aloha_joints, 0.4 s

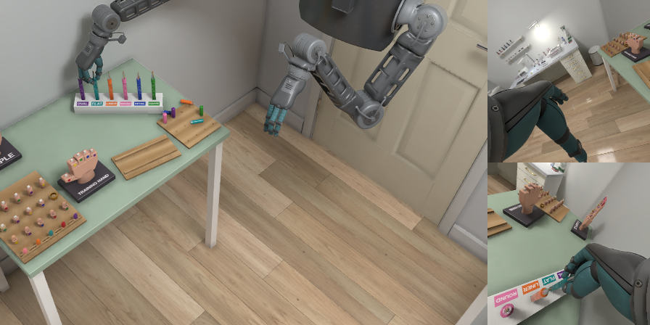R joints 9 65 -6 67 68 -54 -4, 498 -687 889, -10 3 -99, 96 -26 -11, 6, tips 15 37 124, 24 58 125, 7 58 125, -10 40 63. L joints 25 -9 -37 120 -16 -115 29, 460 -4 1068, 0 0 -100, -100 0 0, 96, tips 15 12 123, 21 -106 124, 4 -106 125, -13 -107 122. Torso joints 398. Base. Camera 1612 474 2301, -58 -29 -76, -52 85 7
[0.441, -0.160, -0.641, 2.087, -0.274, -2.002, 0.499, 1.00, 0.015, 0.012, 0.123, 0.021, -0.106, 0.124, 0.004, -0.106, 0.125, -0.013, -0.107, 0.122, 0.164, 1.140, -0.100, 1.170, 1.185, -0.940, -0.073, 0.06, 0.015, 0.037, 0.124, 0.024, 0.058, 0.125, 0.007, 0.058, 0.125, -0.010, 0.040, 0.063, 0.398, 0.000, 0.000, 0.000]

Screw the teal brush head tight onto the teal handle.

[0.441, -0.160, -0.642, 2.087, -0.274, -2.001, 0.499, 1.00, 0.015, 0.012, 0.123, 0.021, -0.106, 0.124, 0.004, -0.106, 0.125, -0.013, -0.107, 0.122, 0.211, 0.986, -0.024, 1.282, 0.555, -1.242, 0.889, 0.00, 0.017, 0.047, 0.121, 0.023, 0.054, 0.124, 0.006, 0.053, 0.123, -0.010, 0.040, 0.059, 0.398, 0.000, 0.000, 0.000]
